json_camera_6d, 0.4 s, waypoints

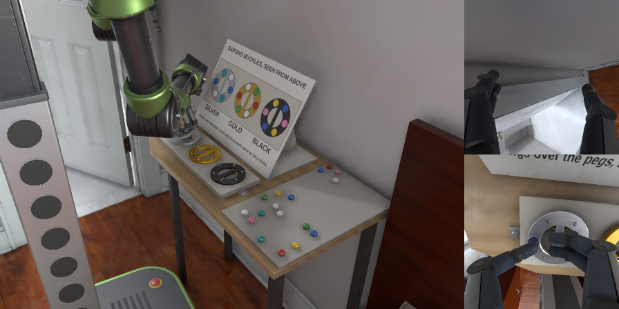R -165 -81 1450, 0 83 55, 70 39 -60, 14, tips 0 -14 126, 12 17 130, -12 17 131. L -299 -568 1790, 9 15 98, 16 97 -16, 126, tips 0 75 145, 12 -74 147, -12 -74 147. Base. Camera 749, -1 -84 -54
{"right": {"position": [-0.165, -0.081, 1.450], "rotation": [0.715, -0.387, 0.582, 0.699, 0.393, -0.597], "gripper": 0.014, "thumb": [0.000, -0.014, 0.126], "index": [0.012, 0.017, 0.130], "middle": [-0.012, 0.017, 0.131]}, "left": {"position": [-0.299, -0.568, 1.790], "rotation": [0.983, -0.175, -0.064, 0.162, 0.973, -0.163], "gripper": 0.126, "thumb": [0.000, 0.075, 0.145], "index": [0.012, -0.074, 0.147], "middle": [-0.012, -0.074, 0.147]}, "base": [0.000, 0.000, 0.000]}

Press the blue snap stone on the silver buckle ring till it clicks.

{"right": {"position": [-0.146, -0.079, 1.414], "rotation": [0.716, -0.384, 0.583, 0.698, 0.381, -0.606], "gripper": 0.033, "thumb": [0.000, -0.029, 0.134], "index": [0.012, 0.019, 0.130], "middle": [-0.012, 0.019, 0.131]}, "left": {"position": [-0.299, -0.568, 1.791], "rotation": [0.983, -0.172, -0.063, 0.160, 0.974, -0.159], "gripper": 0.126, "thumb": [0.000, 0.075, 0.145], "index": [0.012, -0.074, 0.147], "middle": [-0.012, -0.074, 0.147]}, "base": [0.000, 0.000, 0.000]}
